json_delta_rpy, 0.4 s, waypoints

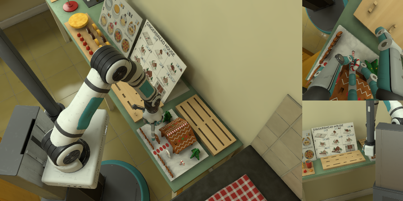R 347 301 80, -1 -5 -100, 93 37 -3, 3, tips 0 -10 146, 89 -29 145, 6 7 147, -6 7 147, -89 -29 145. Base. Camera 463 -302 1370, -9 50 -86, 99 9 -6

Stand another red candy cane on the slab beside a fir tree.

{"arm": {"position": {"x": 1.4, "y": -0.2, "z": -2.6}, "grip": 0.00, "thumb": {"thumb_x": 0.0, "thumb_y": 9.4, "thumb_z": -5.3}, "index": {"index_x": 0.5, "index_y": -0.1, "index_z": -0.1}, "middle": {"middle_x": -3.4, "middle_y": -7.0, "middle_z": -4.2}, "ring": {"ring_x": 4.0, "ring_y": -9.2, "ring_z": -5.5}, "little": {"little_x": -0.8, "little_y": -0.3, "little_z": -0.3}}, "base": {"forward": -0.2, "left": 0.2, "turn_left": 0.0}}
